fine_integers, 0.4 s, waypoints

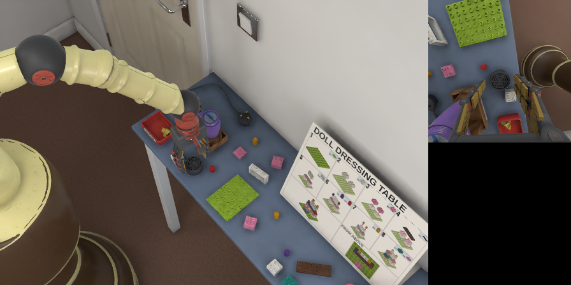R 448 -373 852, 0 0 -100, -89 46 0, 72. Base. Camera -242 -983 2392, 42 32 -85, 54 -84 -5
44783,-37262,85210,16239,-26838,-10,7207,0,0,0

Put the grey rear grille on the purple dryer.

44721,-37174,82717,16230,-26847,6,7207,-6,25,1
